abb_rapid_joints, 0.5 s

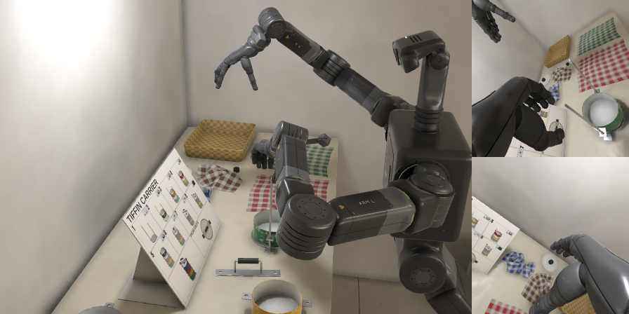R joints 113 44 -71 84 -102 96 -142, 538 -254 455, 0 0 -100, 100 0 0, 96, tips 15 -12 123, 21 106 124, 4 106 125, -13 107 122, -28 104 102. L joints 100 43 -81 124 83 -51 21, 388 4 300, 15 -19 -97, -40 89 -23, 46, tips 15 -16 124, 21 -77 126, 4 -77 126, -13 -77 122, -28 -80 109. Torso joints 301. Base. Camera 242 1237 954, 18 -88 -44, -98 -20 0
T_ROB_R: MoveAbsJ [113.0,43.9,-70.9,84.2,-102.2,96.5,-142.2], vmax, fine, tool0;
T_ROB_R: g_MoveTo 96.0;
T_ROB_R: Set_thumb [14.9,-12.0,123.1];
T_ROB_R: Set_index [21.1,105.6,124.2];
T_ROB_R: Set_middle [3.9,106.3,125.3];
T_ROB_R: Set_ring [-12.6,106.7,121.6];
T_ROB_R: Set_little [-28.2,104.4,102.2];
T_ROB_L: MoveAbsJ [99.8,43.3,-81.3,124.0,83.1,-51.2,21.2], vmax, fine, tool0;
T_ROB_L: g_MoveTo 45.6;
T_ROB_L: Set_thumb [15.3,-16.1,123.8];
T_ROB_L: Set_index [21.4,-76.5,125.8];
T_ROB_L: Set_middle [4.3,-76.9,125.5];
T_ROB_L: Set_ring [-12.8,-77.2,121.9];
T_ROB_L: Set_little [-27.5,-79.6,109.0];
Set_torso [301.3];
Set_base [0.0,0.0,0.0];

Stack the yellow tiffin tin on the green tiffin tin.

T_ROB_R: MoveAbsJ [113.2,43.8,-70.9,84.1,-102.2,96.6,-142.3], vmax, fine, tool0;
T_ROB_L: MoveAbsJ [88.6,53.7,-74.4,112.2,115.5,-56.3,-32.8], vmax, fine, tool0;
T_ROB_L: Set_thumb [15.1,-16.6,123.8];
T_ROB_L: Set_middle [4.8,-76.4,125.4];
T_ROB_L: Set_ring [-12.9,-77.3,122.0];
T_ROB_L: Set_little [-27.5,-79.7,108.9];
Set_base [0.0,-0.2,0.0];
